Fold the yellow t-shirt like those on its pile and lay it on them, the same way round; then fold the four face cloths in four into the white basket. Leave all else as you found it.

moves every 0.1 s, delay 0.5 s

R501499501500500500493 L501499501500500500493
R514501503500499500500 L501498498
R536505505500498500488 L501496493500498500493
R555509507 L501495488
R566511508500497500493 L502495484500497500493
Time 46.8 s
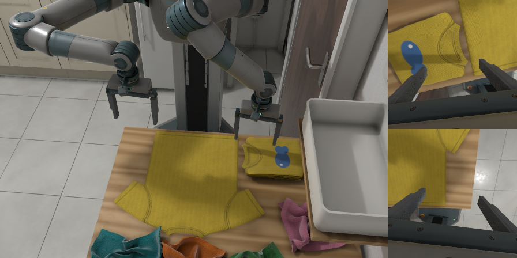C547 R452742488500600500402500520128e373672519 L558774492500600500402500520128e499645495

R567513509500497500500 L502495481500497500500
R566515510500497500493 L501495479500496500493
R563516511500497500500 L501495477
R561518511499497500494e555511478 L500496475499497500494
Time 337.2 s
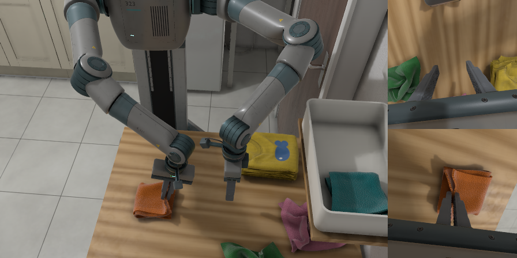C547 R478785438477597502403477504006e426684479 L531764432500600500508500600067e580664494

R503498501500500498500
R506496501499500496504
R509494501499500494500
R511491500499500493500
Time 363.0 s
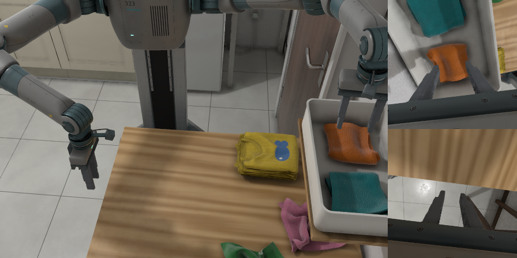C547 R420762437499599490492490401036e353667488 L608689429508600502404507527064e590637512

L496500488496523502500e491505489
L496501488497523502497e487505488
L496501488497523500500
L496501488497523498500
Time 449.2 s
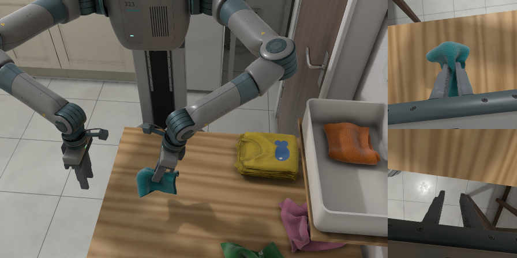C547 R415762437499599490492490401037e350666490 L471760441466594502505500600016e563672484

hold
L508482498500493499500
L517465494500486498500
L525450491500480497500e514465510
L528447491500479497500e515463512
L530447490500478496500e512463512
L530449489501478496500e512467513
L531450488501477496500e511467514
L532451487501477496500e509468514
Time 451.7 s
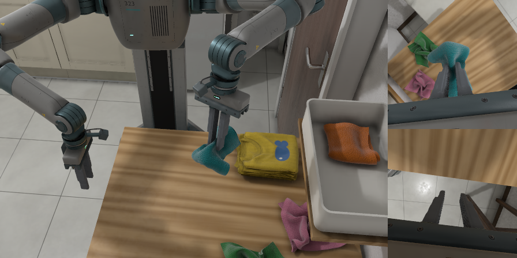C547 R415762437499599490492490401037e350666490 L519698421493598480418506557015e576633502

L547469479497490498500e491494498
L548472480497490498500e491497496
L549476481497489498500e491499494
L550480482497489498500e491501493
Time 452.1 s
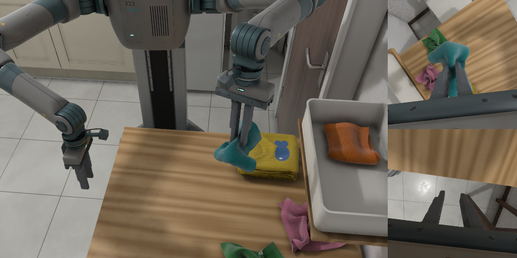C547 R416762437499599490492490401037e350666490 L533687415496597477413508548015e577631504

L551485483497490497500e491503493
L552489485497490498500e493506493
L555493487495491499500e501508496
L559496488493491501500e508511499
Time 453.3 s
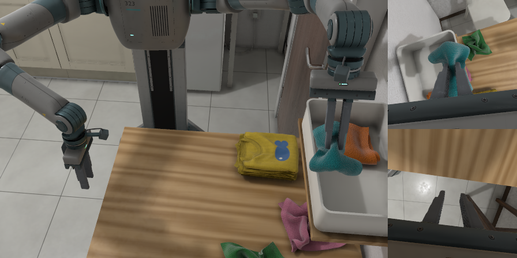C547 R416762437499599490492490401037e350666490 L586672398504594465403512520015e578632504

L512533495501498501500
L507546495503498501500
L504556496505498501500
L502559497506498501500
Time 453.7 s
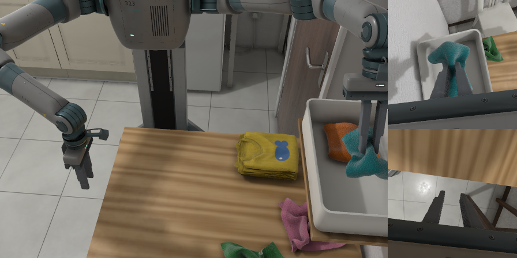C547 R416762437499599490492490401037e350666490 L603672395504590457401510511015e581637504

L501544500505498501500
L499524501
hold
hold
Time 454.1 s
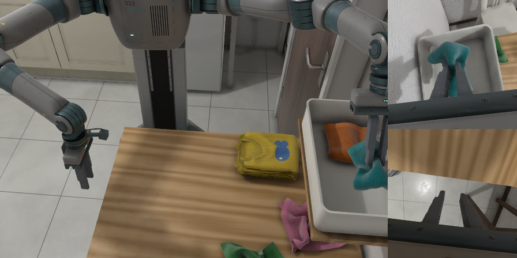C547 R416762437499599490492490401037e350666490 L608684393504591459401509509015e582643501

hold
hold
hold
hold
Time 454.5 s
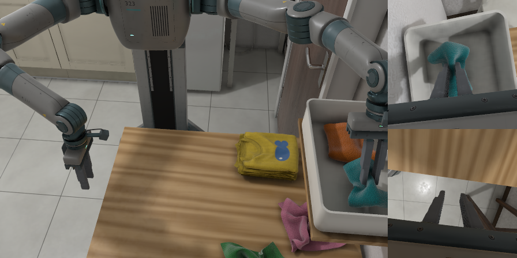C547 R416762437499599490492490401037e350666490 L609698392503593464401507509015e580651497

L496498504e496498497
Le497498499
hold
hold
hold
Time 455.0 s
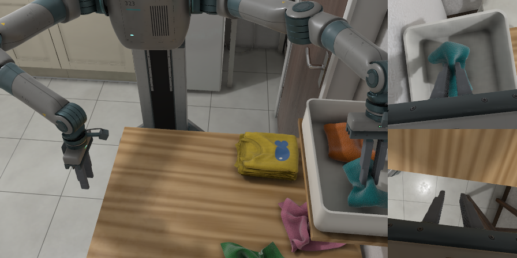C547 R416762437499599490492490401037e350666490 L609698392503593464401507509015e580651497

L498499503
hold
hold
hold
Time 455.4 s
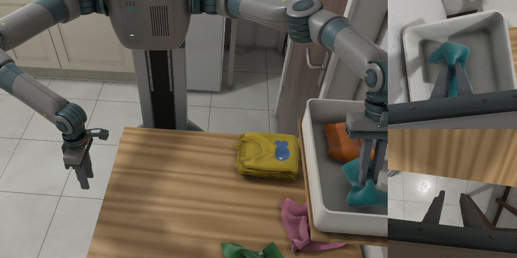C547 R416762437499599490492490401037e350666490 L608697392503593464401507509015e580650497

hold
L498502503
L497505503500499501500
L497508503
L496509503
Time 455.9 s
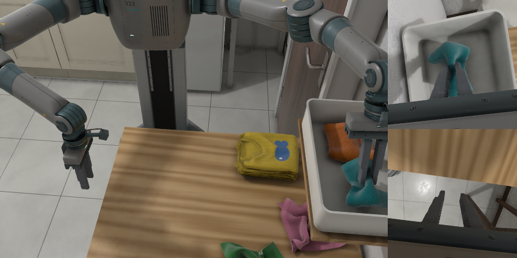C547 R416762437499599490492490401037e350666490 L608698392503593464401507509015e581650498

L495508503500499501500
L494507503
L493506503500500502500
L492506503
L491506503501500502500
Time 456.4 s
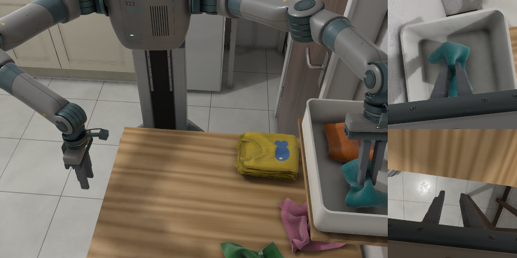C547 R416762437499599490492490401037e350666490 L608699392503593464401506509015e582651498

L490505503501499502500
L492502503
L494500503
hold
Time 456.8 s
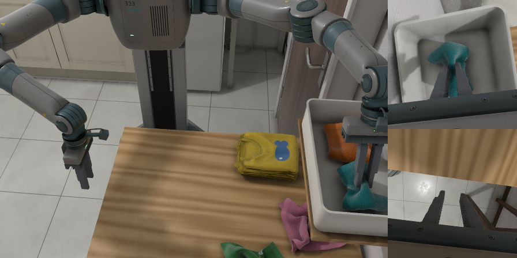C547 R416762437499599490492490401037e350666490 L607702393502593464401506509015e584652499

hold
hold
L502496503
L506493505500500499500
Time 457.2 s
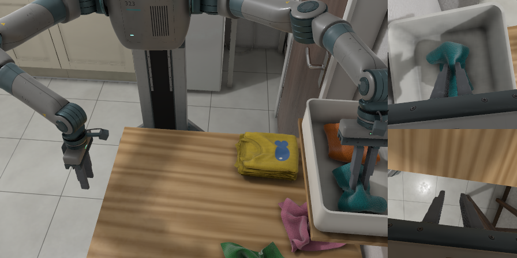C547 R416762437499599490492490401037e350666490 L604704393500594465400504509015e584652499

L508491507
L507490509
L505490512501499499500
L503490514
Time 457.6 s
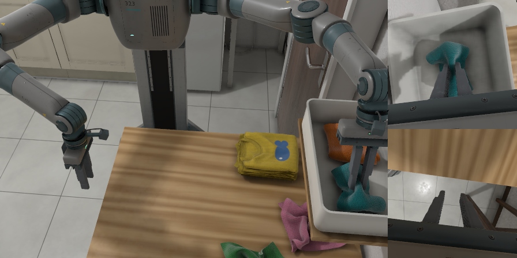C547 R416762437499599490492490401037e350666490 L604704393500594465400503509015e584652500

L502490516
L501490517e511492513
L500493514
hold
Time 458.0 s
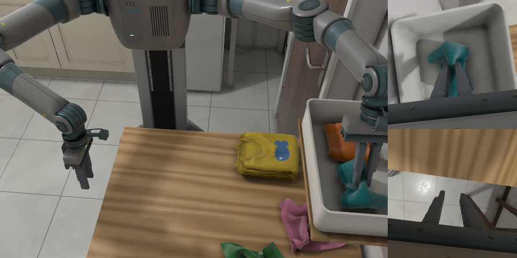C547 R416762437499599490492490401037e350666490 L607702394501594465401504509015e585652500

hold
hold
hold
hold
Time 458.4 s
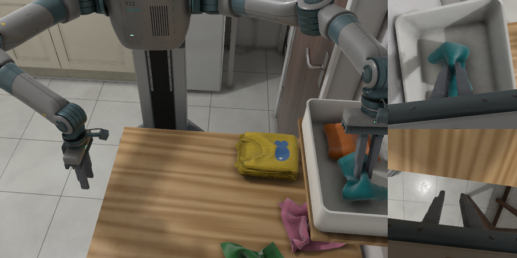C547 R416762437499599490492490401037e350666490 L608699399502594466401505509015e589649505

hold
hold
hold
L499499499
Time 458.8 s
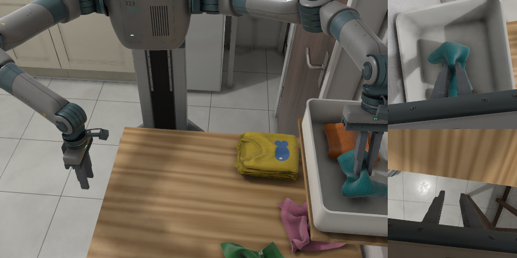C547 R416762437499599490492490401037e350666490 L608699400502594466401505509015e591648507

L499500496
L500502494
L500503492499499499500
L500504492
L500504492
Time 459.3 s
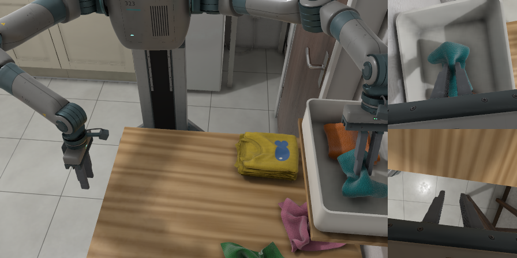C547 R416762437499599490492490401037e350666490 L608699400502594466401505509015e591648507

L499503493
L498504493
L499504492499500499500
L498504491
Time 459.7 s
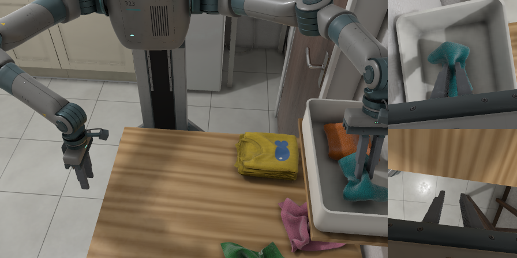C547 R416762437499599490492490401037e350666490 L608700397502594466401505509015e588649504

L499505491
L498506493
L498504496
hold
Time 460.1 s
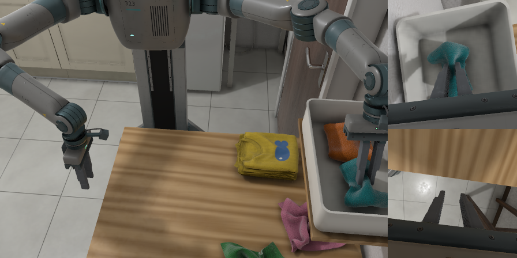C547 R416762437499599490492490401037e350666490 L608702394502594465401505508015e584651500

hold
hold
hold
hold
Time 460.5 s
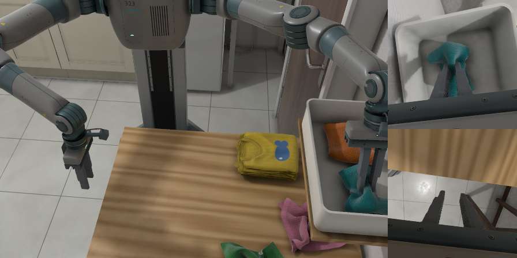C547 R416762437499599490492490401037e350666490 L609704391503593465401506509015e578654495

hold
hold
L497499504
hold
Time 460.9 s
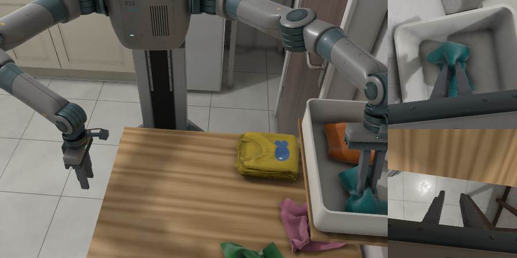C547 R416762437499599490492490401037e350666490 L609704390503593464401506509015e576655493

hold
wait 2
L499502504
L499506504
L500509505500499501500
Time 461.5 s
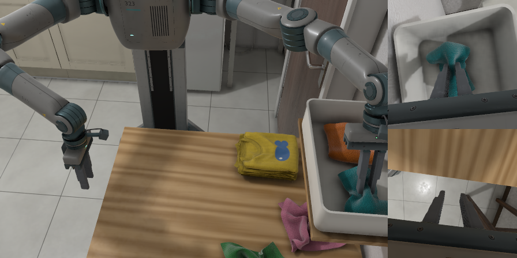C547 R416762437499599490492490401037e350666490 L608704390503593465401506509015e577655493

L500510505500499502500
L499510505
L498510505500499502500
L497510506
L497510506
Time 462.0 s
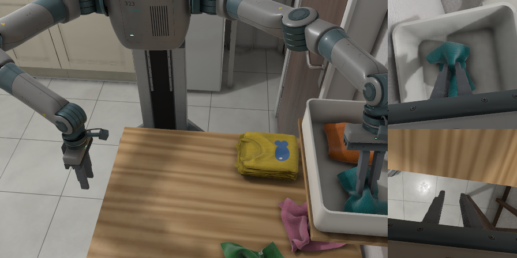C547 R416762437499599490492490401037e350666490 L608706390503593464401506509015e578655494

L498509505500500501500
hold
hold
hold
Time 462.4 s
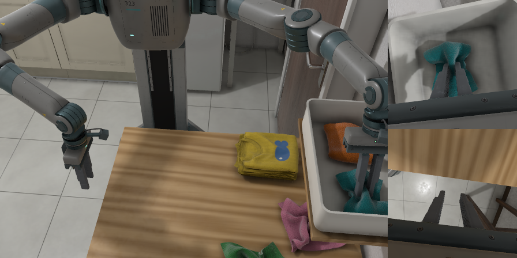C547 R416762437499599490492490401037e350666490 L609709391501593464400504509015e580656495

L498505504502499501507
L498504504502500501510
L498503503501500502500
L498500503501500502507
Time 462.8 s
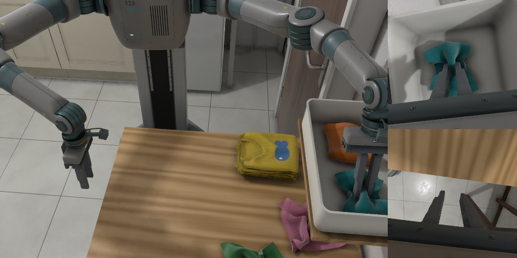C547 R416762437499599490492490401037e350666490 L608710391500593463400504509015e583657497

hold
L497500503500500500508
L497501503
L497501503500500500508
hold
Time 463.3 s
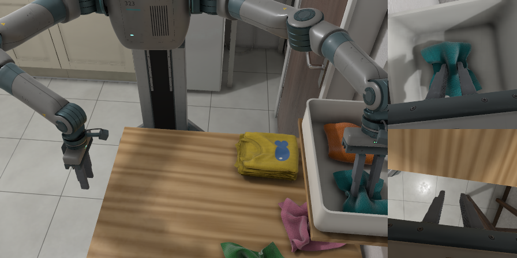C547 R416762437499599490492490401037e350666489 L608710391499593464400503509025e582657496

L497502502500500500509
hold
L498502503500500499509
hold
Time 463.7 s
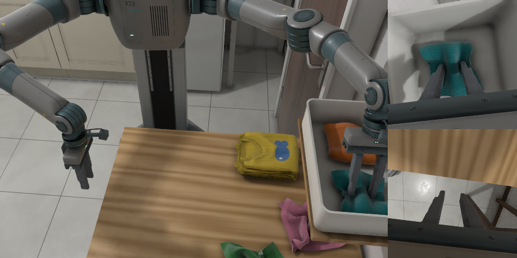C547 R416762437499599490492490401037e350666489 L608710392498593465400502508040e582657496

L498502503500501500509
hold
L498502503
L497499503
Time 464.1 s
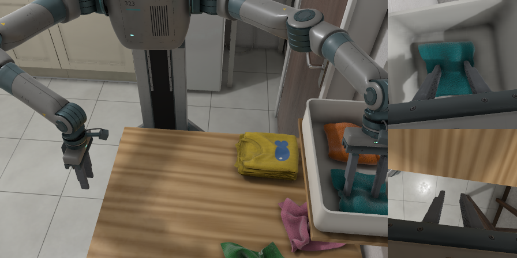C547 R416762437499599490492490401037e350666490 L608710392498593464400501508056e582657496

L497496503
L497491504
L497486505
L497480507500500499500
